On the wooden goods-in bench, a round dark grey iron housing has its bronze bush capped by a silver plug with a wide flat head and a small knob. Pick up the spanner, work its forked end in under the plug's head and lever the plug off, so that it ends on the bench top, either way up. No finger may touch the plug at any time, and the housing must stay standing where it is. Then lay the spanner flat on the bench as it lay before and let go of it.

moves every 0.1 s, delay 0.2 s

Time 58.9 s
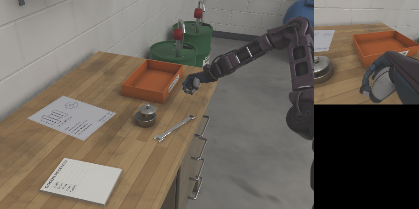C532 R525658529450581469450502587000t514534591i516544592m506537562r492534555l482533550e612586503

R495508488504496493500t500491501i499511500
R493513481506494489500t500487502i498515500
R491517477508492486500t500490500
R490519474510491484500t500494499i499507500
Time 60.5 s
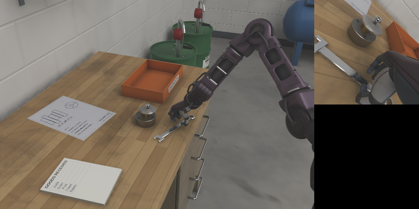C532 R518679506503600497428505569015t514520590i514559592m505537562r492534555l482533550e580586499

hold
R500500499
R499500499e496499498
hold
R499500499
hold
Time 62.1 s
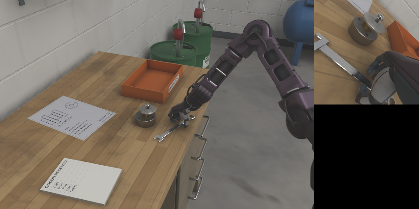C532 R518682506503600497428505569015t514520590i514559592m505537562r492534555l482533550e579587499

R500506499
R500506499
R500499499
hold
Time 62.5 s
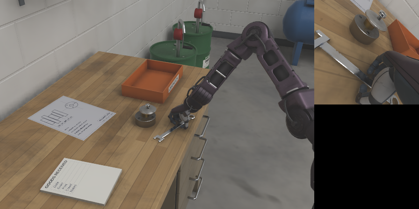C532 R518683506503600497428504569015t514520590i514558590m505537562r492534555l482533550e579589500

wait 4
R501501499
hold
R500502499
hold
hold
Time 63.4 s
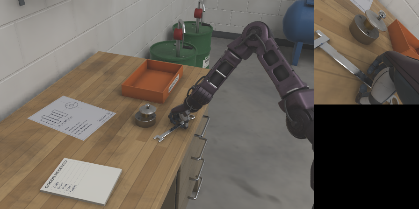C532 R518683506503600497428504569015t514520590i514559591m505537562r492534555l482533550e579588500

hold
Rt500505500i500496501
hold
Ri500496501
Ri501496501
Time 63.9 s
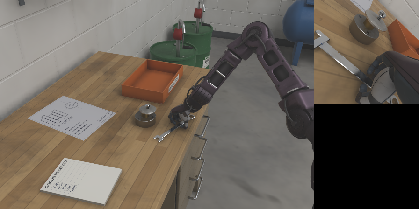C532 R517683506503600497428504569011t514523590i514556591m505537562r492534555l482533550e579588500

Ri500496501
Rt500497500i500496501
Ri500496500
Rt500499500i500499500
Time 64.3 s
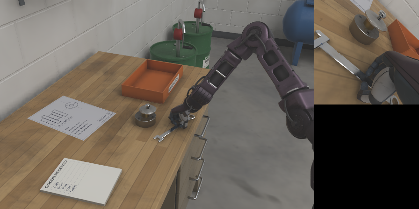C532 R517683506503600497428504569007t514524590i515551591m505537562r492534555l482533550e579588500

Rt501504499i501497499m500500499r500500499l500500499
R501501498t501509497i501495497m500500497r500500497l500500498
Rt501510496i501493496
Rt501508497m500500497l501500498
Rt501508497i501492497m500500497r500500498l501500498
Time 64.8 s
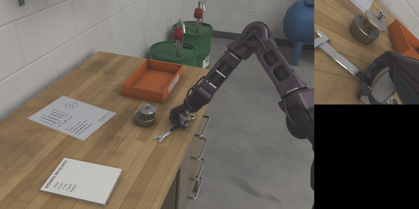C532 R518683506503600497428504569005t514526590i515549591m506537561r492534554l482533549e579589500

Rr500500498
Rm500500497r500500498l500500498
Rr500500498l500500498
hold
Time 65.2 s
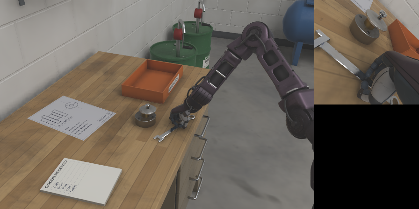C532 R518683506503600497428504569004t514526590i515549591m506537558r492534552l483533547e579588500

R500500499m500500498r500500498l500500498
R500497499497500502500
R500494500494500505500
R501492500493500507500i502492496m500501498r500501499l500501499
R501492499493500508500
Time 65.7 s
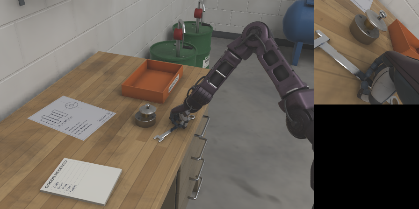C532 R518683506503600496428505569004t514526590i515549591m506537555r492534549l482533544e579588500

R501491499491501509500
R500489499488501511500t501510496i501491496r500501499l500501499
R500488499487501513500
R500487499486501514500
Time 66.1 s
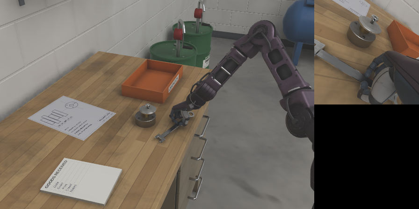C532 R517680506490598483428505569005t514526591i517548590m506538553r492534548l482534544e588588503

R502486501486501513500t502511494i501493496r499501499
R504485505487502513500
R510486511489503511500
R516489518491505510500
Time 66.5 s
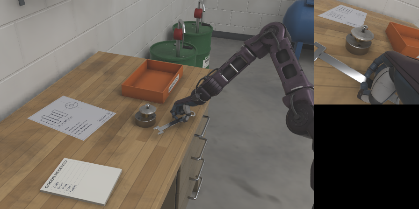C532 R517675506475591467428505569005t514525592i516547590m506538553r492535547l482535543e597591507

R520492524494505507500
R521495527497506504500
R519497529499507502500i501494498
R517498530500507501500
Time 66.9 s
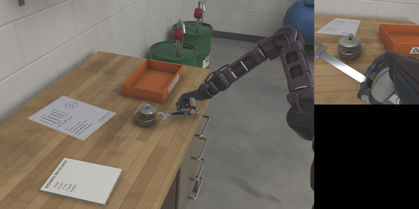C532 R522670512461582458431504572004t514525592i516546590m506538553r491536547l482535543e609595509

R511500530501507501500
R506501529501507501500
R499503527501507501500
R495503524501506500500
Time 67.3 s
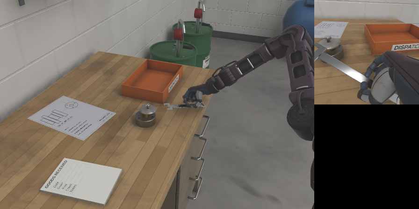C532 R528670524455581461438503578004t514526592i516547591m506538553r491536547l482535543e614594508

R493503519501505500500
R492502514500504500500
R495501508
hold
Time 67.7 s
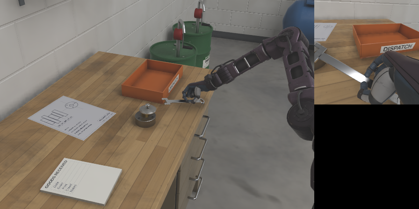C532 R526671535452581466445502583004t514526591i516547591m506538553r491536547l482535543e610597510

hold
hold
hold
R499499498499500495500
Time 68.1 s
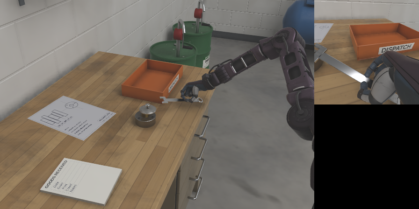C532 R526672537451580466446503584004t514526591i516547591m506538553r491536547l482535543e609597510

R497499498498499489500
R496499497497499485500
R495499496496499484500
R496499497496499485500t502512493
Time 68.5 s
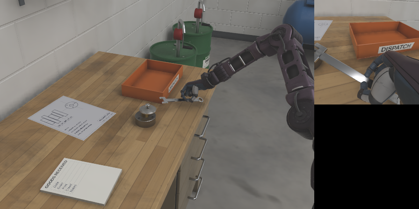C532 R525672537459584464446509583004t514526591i516547591m506538553r491536547l482535543e595587504

R497500498496499485500
R497500498496499485500
R497500497497499485500
R492500494498499490500
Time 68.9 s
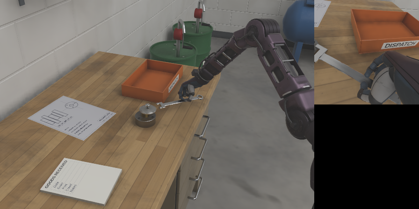C532 R524672536475588460448523582004t514526591i516547591m506538553r491536547l482535543e578583496

R487500491499500496500
R486499491
R488498492
R491498493
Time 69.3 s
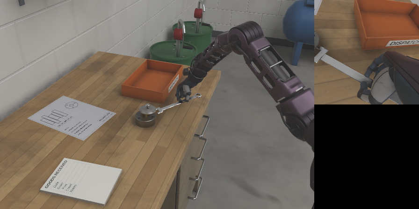C532 R521673533488589456451533581004t514526591i516547592m506538553r491536547l482535543e564584488

R493499495500500501500
R497500498498500505500
R500500499495500509500
R502499500493500512500
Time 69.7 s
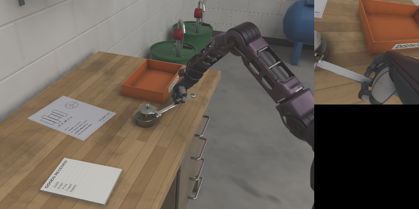C532 R518672531488589456451533581004t513526591i516548592m506538553r491536547l482535543e563584487

R501499499493500512500
R501499499496500508500
hold
hold
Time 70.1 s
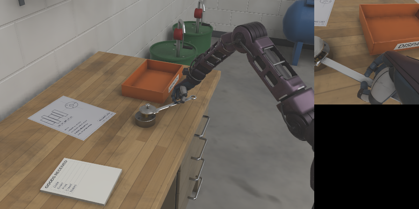C532 R517672531475582449446532578005t514526591i516548592m506538553r491536547l482535543e572586495

hold
hold
R500492498495503507500
R497487496491506514500
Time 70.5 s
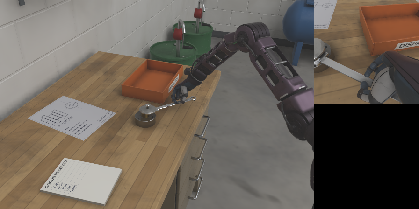C532 R517672531474582449445531578005t514526591i516548592m506538553r491536547l482535543e572586495

R488488491491505515500
R477493486494502512500
R468499481496500508500
R465502479496500506500
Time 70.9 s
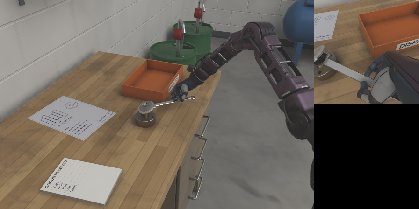C532 R514668529459571443445531578005t515526591i516548592m506538553r491536547l482535543e579587499

R472502483497500504500
R482502488
R492500494500500502500
hold
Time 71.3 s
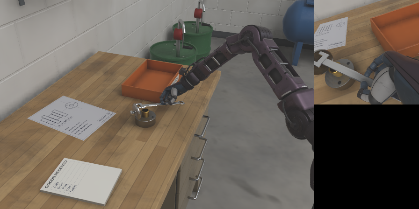C532 R502669523455566440443530576005t515526591i516548592m506538553r491536547l482535543e577590500

hold
hold
hold
hold
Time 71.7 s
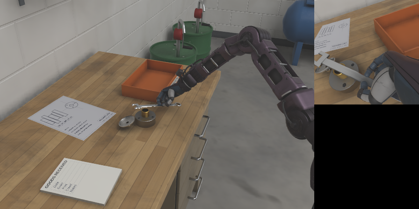C532 R500669522454565440442529576005t515526591i516548592m506538553r491536547l482535543e576591501

hold
hold
hold
hold
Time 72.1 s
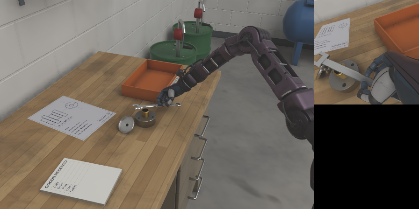C532 R500669522454565440442529576005t515526591i516548592m506538553r491536547l482535543e576591501

hold
hold
hold
hold
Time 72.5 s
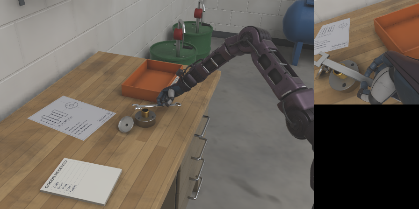C532 R500669522454565440442529576005t515526591i516548592m506538553r491536547l482535543e576591501

hold
R502503501498499501500
R503508503497498502500
R504511505496497503500
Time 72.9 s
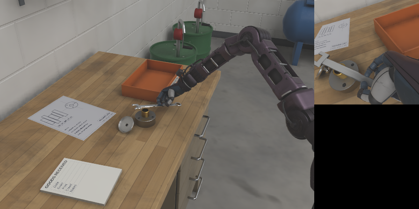C532 R500669522454565440442530576005t515526591i516548592m506538553r491536547l482535543e576592501

R504511505496497504500
R504508503496497504500
R504507502497497503500
R502504501
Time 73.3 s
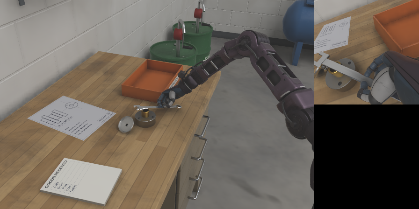C532 R502673524454560434438531572005t515526591i516548592m506538553r491536547l482535543e577598505

R501503501499499501500t502508496i501493496
Rt500503499i500498499
R501501499t500499500i500501500
Rt500497500i500504500
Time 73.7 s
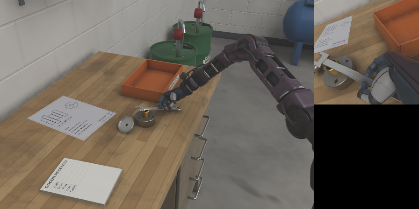C532 R502675524454557432436532570005t515526591i516548592m506538553r491536547l482535543e577600506

Rt500494501i500505500
Rt499490500i499512500m500499504r500500503l500500502
Rt498493499i498508499m500498506r500499503l500499502
Rt499499499m500499507r500498506l501498505
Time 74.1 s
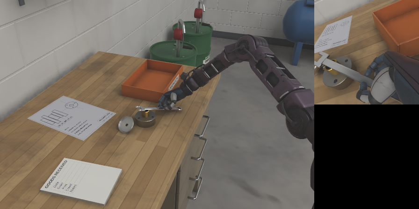C532 R502675524454557432436532570009t515523591i516551592m506538553r491536547l482535543e577600506

R500499499500500499500m500500505r500499503l500499503
R500499499503500496500t500503500m500500504
R500499498505500492500r500500503l500500502
R500498498507500489500
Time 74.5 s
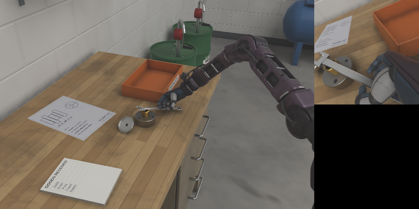C532 R502675524454557432436532570017t514519591i514559591m506537560r491534552l482533547e576599505

R500498498508500487500
R499499499508500487500r500500502l501500501
R499499499507500489500l501500501
hold
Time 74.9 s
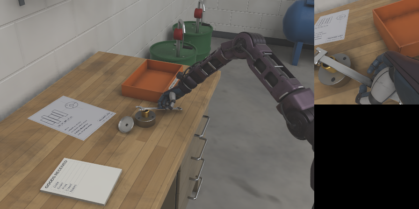C532 R503675524464570438441534573016t514520591i514559591m506536562r491534554l482533549e570594499

Rl500500501
R501499499500500499500
hold
hold
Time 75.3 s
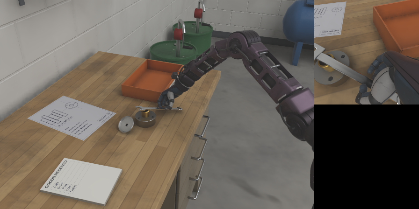C532 R503675525469575441444535575015t514520591i514559591m506536562r491534556l482533550e567592496

hold
R500500498505502503500
R500500497510504505500
R500499495515506506500
